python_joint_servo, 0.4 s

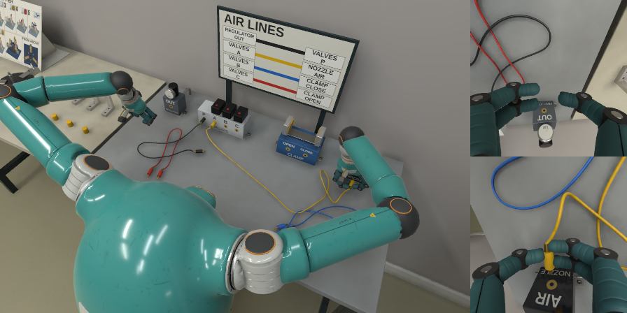R joints 87 71 -77 88 81 -89 -47, 531 -387 42, 3 -27 -96, 10 96 -27, 5, tips 0 -13 129, 12 7 131, -12 12 130. L joints 67 106 -51 127 86 -74 -44, 413 400 123, 31 13 -94, -2 99 13, 23, tips 0 21 130, 12 -19 131, -12 -19 131. Torso joints 465. Base. Camera -218 -293 943, 58 28 -76, 45 -89 2
right.servo_j([1.524, 1.240, -1.343, 1.534, 1.414, -1.546, -0.825])
right.gripper.move(0.005)
right.move_thumb(0.000, -0.013, 0.129)
right.move_index(0.012, 0.007, 0.131)
right.move_middle(-0.012, 0.012, 0.130)
left.servo_j([1.170, 1.844, -0.893, 2.217, 1.494, -1.293, -0.775])
left.gripper.move(0.023)
left.move_thumb(0.000, 0.021, 0.130)
left.move_index(0.012, -0.019, 0.131)
left.move_middle(-0.012, -0.019, 0.131)
torso.move(0.465)
base.move(0.000, 0.000, 0.000)

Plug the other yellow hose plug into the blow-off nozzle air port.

right.servo_j([1.519, 1.208, -1.352, 1.460, 1.401, -1.546, -0.854])
right.gripper.move(0.000)
right.move_thumb(0.000, 0.003, 0.118)
right.move_index(0.012, -0.009, 0.121)
right.move_middle(-0.012, -0.002, 0.122)
left.servo_j([1.169, 1.843, -0.893, 2.217, 1.494, -1.292, -0.776])
left.move_thumb(0.000, 0.021, 0.131)
